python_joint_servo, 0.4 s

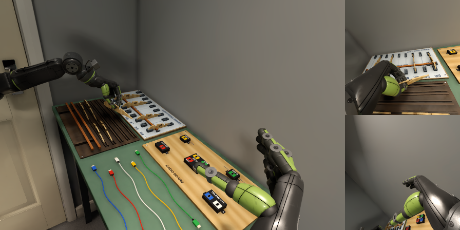R joints 2 24 34 118 -74 61 -150, 416 -275 288, 19 98 7, 94 -20 26, 96, tips 15 -12 123, 21 106 124, 4 106 125, -13 107 122, -28 104 102. L joints 11 55 -5 112 51 -67 48, 490 331 76, 12 -38 -92, -96 -30 0, 1, tips 15 -40 124, 21 -56 124, 5 -55 122, -10 -40 66, -21 -39 59. Torso joints 453. Base. Camera 174 -407 484, 57 67 -49, 79 -61 9
right.servo_j([0.034, 0.417, 0.585, 2.056, -1.286, 1.065, -2.623])
right.gripper.move(0.096)
right.move_thumb(0.015, -0.012, 0.123)
right.move_index(0.021, 0.106, 0.124)
right.move_middle(0.004, 0.106, 0.125)
right.move_ring(-0.013, 0.107, 0.122)
right.move_little(-0.028, 0.104, 0.102)
left.servo_j([0.198, 0.953, -0.093, 1.955, 0.888, -1.163, 0.830])
left.gripper.move(0.001)
left.move_thumb(0.015, -0.040, 0.124)
left.move_index(0.021, -0.056, 0.124)
left.move_middle(0.005, -0.055, 0.122)
left.move_ring(-0.010, -0.040, 0.066)
left.move_little(-0.021, -0.039, 0.059)
torso.move(0.453)
base.move(0.000, 0.000, 0.000)

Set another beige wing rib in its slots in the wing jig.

left.servo_j([0.367, 0.815, -0.174, 1.835, 0.491, -1.334, 1.183])
left.gripper.move(0.000)
left.move_thumb(0.016, -0.046, 0.122)
left.move_index(0.021, -0.054, 0.123)
left.move_middle(0.005, -0.053, 0.122)
left.move_ring(-0.010, -0.040, 0.065)
